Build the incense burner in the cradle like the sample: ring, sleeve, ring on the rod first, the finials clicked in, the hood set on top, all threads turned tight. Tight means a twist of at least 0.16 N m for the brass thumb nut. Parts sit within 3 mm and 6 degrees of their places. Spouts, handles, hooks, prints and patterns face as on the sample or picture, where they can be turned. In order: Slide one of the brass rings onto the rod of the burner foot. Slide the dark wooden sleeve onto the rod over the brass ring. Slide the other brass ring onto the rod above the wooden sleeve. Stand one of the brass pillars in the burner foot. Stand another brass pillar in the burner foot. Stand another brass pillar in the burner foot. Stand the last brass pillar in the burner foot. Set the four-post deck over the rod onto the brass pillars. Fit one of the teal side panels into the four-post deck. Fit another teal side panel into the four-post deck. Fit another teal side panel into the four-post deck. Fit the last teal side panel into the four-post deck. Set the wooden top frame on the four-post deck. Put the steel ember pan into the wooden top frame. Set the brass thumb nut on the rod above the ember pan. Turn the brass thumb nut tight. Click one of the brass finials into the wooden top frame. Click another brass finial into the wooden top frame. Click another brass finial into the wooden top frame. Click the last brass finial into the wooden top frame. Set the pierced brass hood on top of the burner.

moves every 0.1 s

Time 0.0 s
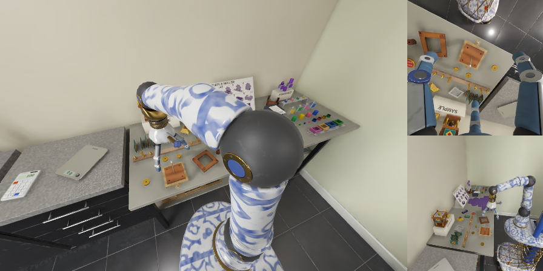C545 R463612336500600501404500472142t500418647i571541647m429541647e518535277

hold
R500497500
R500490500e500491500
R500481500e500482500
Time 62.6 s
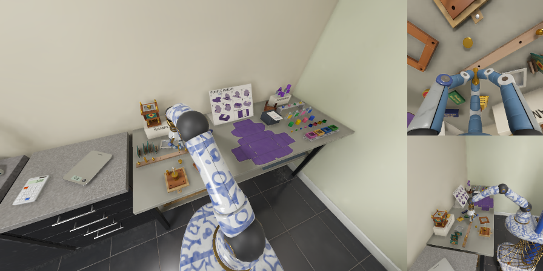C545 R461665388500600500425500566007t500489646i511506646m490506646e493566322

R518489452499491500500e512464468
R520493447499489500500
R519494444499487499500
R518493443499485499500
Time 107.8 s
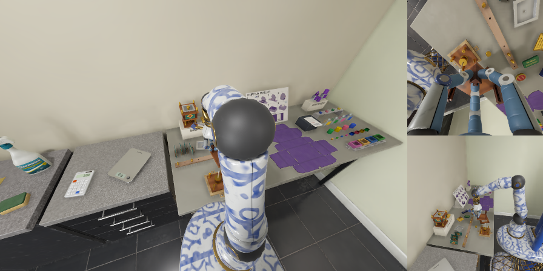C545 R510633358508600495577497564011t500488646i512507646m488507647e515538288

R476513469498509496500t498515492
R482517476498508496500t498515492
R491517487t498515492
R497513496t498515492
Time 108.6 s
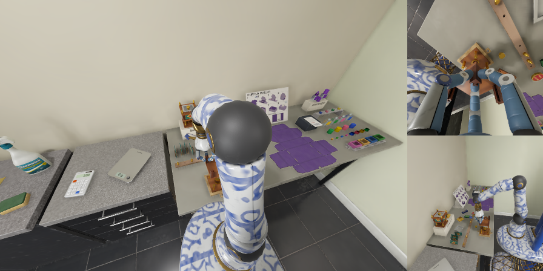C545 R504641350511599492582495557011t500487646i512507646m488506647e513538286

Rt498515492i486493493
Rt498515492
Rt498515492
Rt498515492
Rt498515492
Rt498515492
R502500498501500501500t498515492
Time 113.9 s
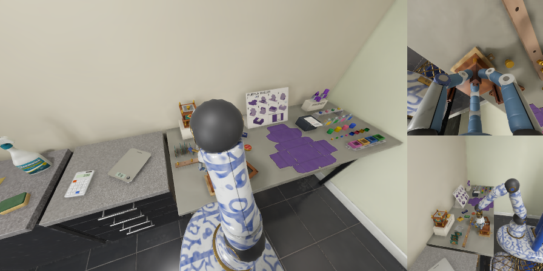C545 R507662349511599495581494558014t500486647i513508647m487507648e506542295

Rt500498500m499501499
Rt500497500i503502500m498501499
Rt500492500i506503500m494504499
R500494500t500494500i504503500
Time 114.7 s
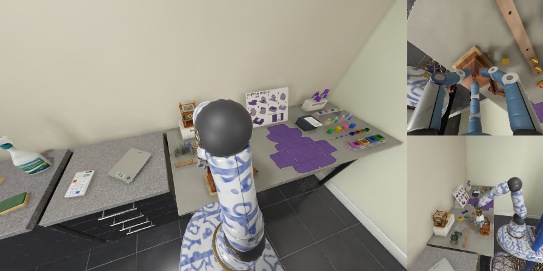C545 R505654350511599495581494558021t500482647i516510646m483510646e509540291

R485492530501504501500t500501500i499499500m501500500
R481504536501504502500t500505498i494496497m507496497
R480511538501505502500t500501500i499499500m501499500
R480515540502506503500t500504498i496497498m504498498
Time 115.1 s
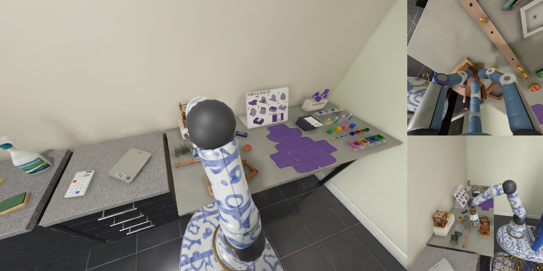C545 R498653364509600495585495553012t500486646i512507645m487507645e502545300

R478517545503507504500t500508496i491494495m509495495
R476519548503508504500t500498501i501501501m499500501
R475520549503508504500t500496502
R476519545503506504500
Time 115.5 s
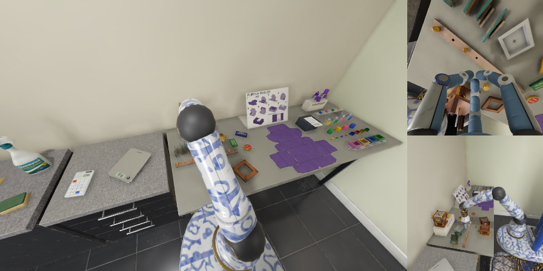C545 R488661383504600497590498543009t500487646i511506645m489506645e495558315

R480516540503504503500
R483515534502503502500m499501501
R485516530502502502500
R489517522
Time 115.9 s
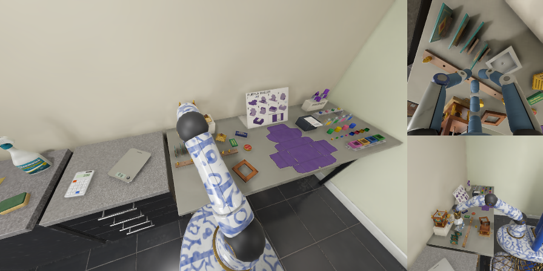C545 R480668398501600499592500539015t500484647i513508646m486508647e492570326

R494516512
R497513505
R499508502
hold
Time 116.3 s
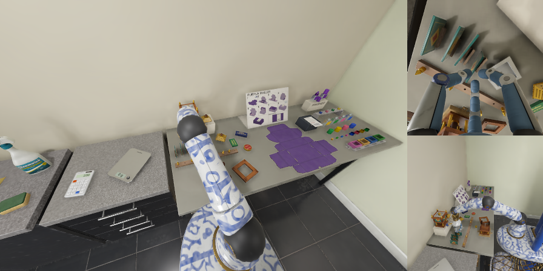C545 R479673402500600500592500538015t500484647i513508646m486508647e491575329

hold
R500500500
hold
hold
hold
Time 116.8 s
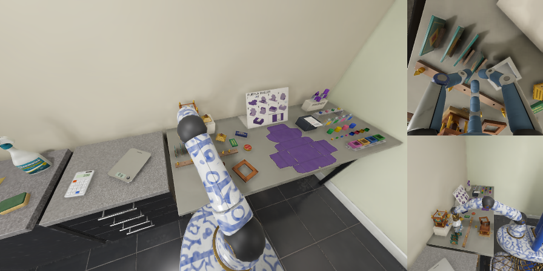C545 R479674402500600500592500538015t500484647i513508646m486508647e491575329

R501507499500501500500
R501515498500502500500t500503500i498499500m503499500
R500519499t500505500i497498500m505497500
R500516500i496498500
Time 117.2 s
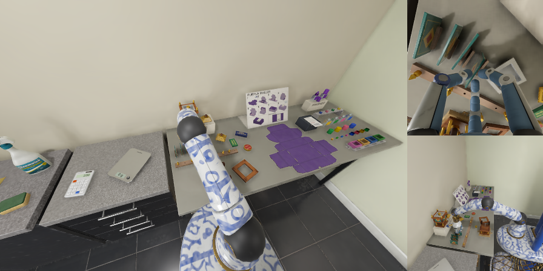C545 R479678401500600500593500537012t500486647i512507646m488507647e490577330

R501510500t500505500i496497500m505497500
Rt500500499i496497500m505497500
Rt500499499i498499500m505497499
Rt500502499m502498498
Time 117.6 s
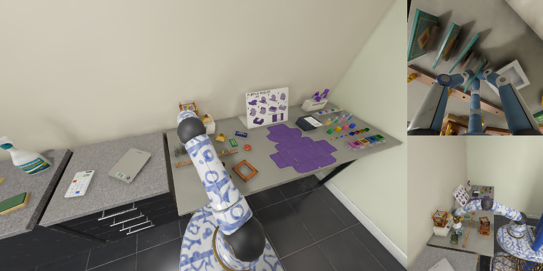C545 R479681401500600500593500537005t500487647i509505647m492505648e490578331

Rt500509497i492495495m508494494
Rt500515494i485491490m515491489
R500498500t500517491i481488486m520487485
R500489500
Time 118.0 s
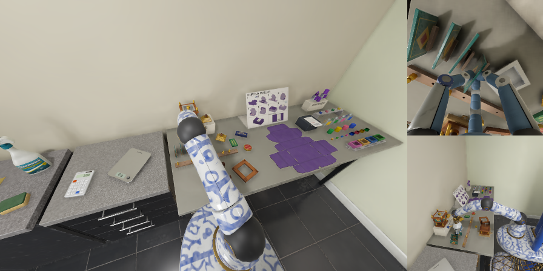C545 R479681401500600500593500537001t500490646i506505646m494505646e490578331

R501478498i483488487
R505465489
R511457478500501500500
R517457466
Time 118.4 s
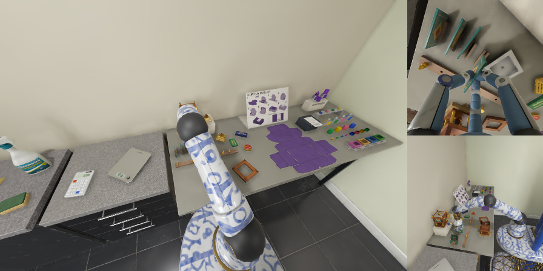C545 R481668397500600501593500536001t500490646i506505645m495505646e492568324

R521462458499502500500
R524468452
R524472450499502500500
R525475449499503499500
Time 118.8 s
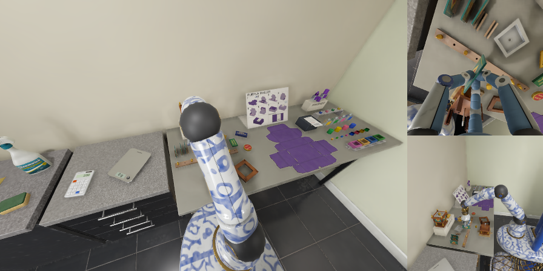C545 R490654379499600501594501534001t500490646i506505645m495505646e499550308

R526476448498503499500
R525478449t500516491i484489488m518488487
R525479451498502500500
R523482455
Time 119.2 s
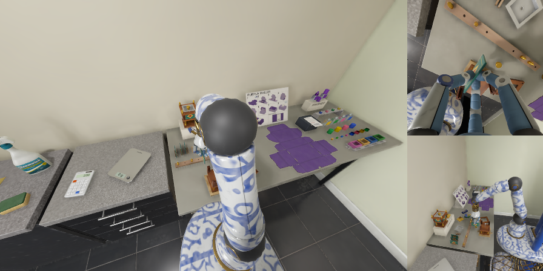C545 R501645358499600500595501531001t500490646i506505645m495505646e512539289

R521485459499502499500
R519493462
R518500464
R512508476
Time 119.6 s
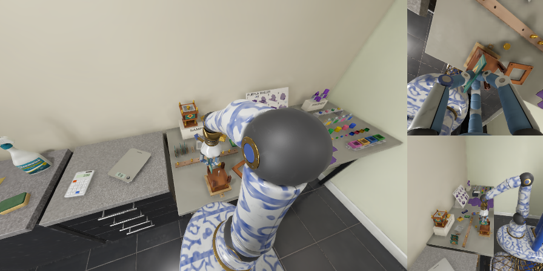C545 R509642342499600500596501529001t500490646i506505645m495505646e527534275

R505513490
R501512498
R500507500499501500500
hold
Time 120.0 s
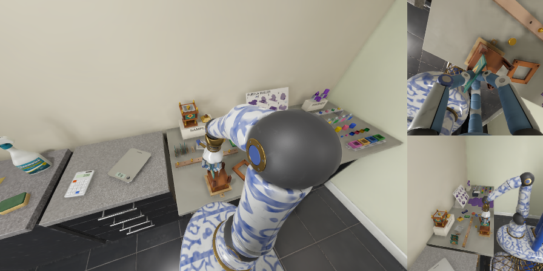C545 R510646339499600499596501529001t500490646i506505645m495505646e526534276

R500500500
hold
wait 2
R500501500499499500500t500517490m517487487
R500503500498499500500
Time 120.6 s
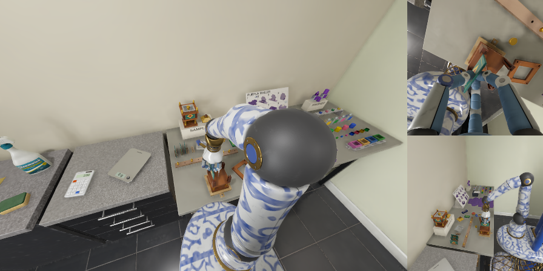C545 R510646339499600498596501529001t500491646i506505645m495505646e526534276

R499505501497499500500
R499505501497499500500
R499504500
R500503500499500500500
